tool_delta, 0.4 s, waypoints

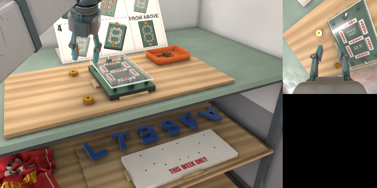R -155 249 673, -15 94 30, 99 16 -2, 43. Base. Camera 347, -1 48 88, 100 1 0

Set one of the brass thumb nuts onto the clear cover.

R540449542493463427500 B500500500
